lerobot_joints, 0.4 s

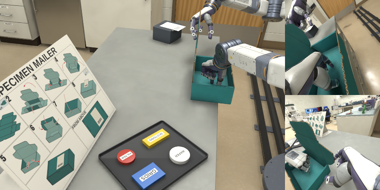R joints 63 38 -50 81 98 -62 20, 626 -94 918, -29 64 -71, 91 42 1, 33, tips 14 14 124, 15 80 125, 6 44 74, -10 40 66, -22 39 60. L joints 90 42 -102 99 97 -41 -15, 546 83 798, 1 0 -100, -38 93 0, 24, tips 15 -20 125, 15 -74 126, 6 -44 74, -10 -40 66, -22 -40 59. Torso joints 568. Base. Camera 564 1031 1374, 23 -79 -57, -96 -28 0
{"right_j1.pos": 63.3, "right_j2.pos": 37.9, "right_j3.pos": -50.2, "right_j4.pos": 81.4, "right_j5.pos": 98.1, "right_j6.pos": -61.9, "right_j7.pos": 19.6, "right_grip.pos": 34, "right_thumb_x.pos": 14.5, "right_thumb_y.pos": 14.0, "right_thumb_z.pos": 124.3, "right_index_x.pos": 15.0, "right_index_y.pos": 80.1, "right_index_z.pos": 125.5, "right_middle_x.pos": 6.3, "right_middle_y.pos": 44.0, "right_middle_z.pos": 74.4, "right_ring_x.pos": -10.0, "right_ring_y.pos": 40.4, "right_ring_z.pos": 65.9, "right_little_x.pos": -21.5, "right_little_y.pos": 39.1, "right_little_z.pos": 59.6, "left_j1.pos": 89.6, "left_j2.pos": 41.9, "left_j3.pos": -102.4, "left_j4.pos": 99.3, "left_j5.pos": 96.5, "left_j6.pos": -41.2, "left_j7.pos": -15.0, "left_grip.pos": 25, "left_thumb_x.pos": 15.5, "left_thumb_y.pos": -19.6, "left_thumb_z.pos": 124.8, "left_index_x.pos": 15.0, "left_index_y.pos": -74.0, "left_index_z.pos": 125.6, "left_middle_x.pos": 6.5, "left_middle_y.pos": -43.6, "left_middle_z.pos": 74.3, "left_ring_x.pos": -9.8, "left_ring_y.pos": -40.0, "left_ring_z.pos": 65.9, "left_little_x.pos": -21.6, "left_little_y.pos": -39.5, "left_little_z.pos": 59.4, "t1.pos": 568.0, "forward.pos": 0.0, "left.pos": 0.0, "turn_left.pos": 0.0}

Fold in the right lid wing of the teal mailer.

{"right_j1.pos": 57.8, "right_j2.pos": 46.8, "right_j3.pos": -53.5, "right_j4.pos": 106.8, "right_j5.pos": 72.9, "right_j6.pos": -49.1, "right_j7.pos": 55.4, "right_grip.pos": 34, "right_thumb_x.pos": 14.6, "right_thumb_y.pos": 13.8, "right_thumb_z.pos": 124.3, "right_index_x.pos": 14.8, "right_index_y.pos": 80.2, "right_index_z.pos": 125.5, "right_middle_x.pos": 6.3, "right_middle_y.pos": 43.6, "right_middle_z.pos": 74.0, "right_ring_x.pos": -10.1, "right_ring_y.pos": 40.6, "right_ring_z.pos": 65.7, "right_little_x.pos": -21.6, "right_little_y.pos": 39.3, "right_little_z.pos": 59.6, "left_j1.pos": 88.6, "left_j2.pos": 42.0, "left_j3.pos": -102.8, "left_j4.pos": 98.9, "left_j5.pos": 96.3, "left_j6.pos": -40.5, "left_j7.pos": -15.7, "left_grip.pos": 10, "left_thumb_x.pos": 17.4, "left_thumb_y.pos": -25.2, "left_thumb_z.pos": 124.3, "left_index_x.pos": 15.1, "left_index_y.pos": -71.2, "left_index_z.pos": 125.4, "left_middle_x.pos": 6.4, "left_middle_y.pos": -43.7, "left_middle_z.pos": 74.3, "left_ring_x.pos": -9.8, "left_ring_y.pos": -40.0, "left_ring_z.pos": 66.0, "left_little_x.pos": -21.5, "left_little_y.pos": -39.6, "left_little_z.pos": 59.5, "t1.pos": 567.3, "forward.pos": 0.1, "left.pos": 0.0, "turn_left.pos": 0.0}
